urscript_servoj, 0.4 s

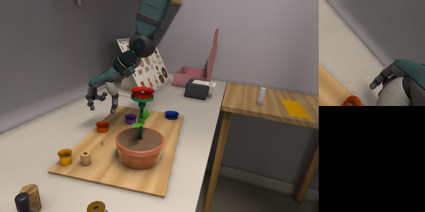R joints -33 86 78 -22 0, 547 340 867, 2 1 -100, 83 55 2, 34, tips 15 13 125, 15 80 126, 6 44 74. Torso joints 931. Camera 9 661 1130, 63 -68 -37, -71 -70 7
servoj([-0.5844, 1.4939, 1.3649, -0.3821, -0.0024])
rq_move(165)
set_thumb([0.015, 0.013, 0.125])
set_index([0.015, 0.080, 0.126])
set_middle([0.006, 0.044, 0.074])
set_torso([0.931])

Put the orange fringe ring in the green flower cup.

servoj([-0.5844, 1.6059, 1.2452, -0.3750, -0.0024])
set_index([0.015, 0.081, 0.126])
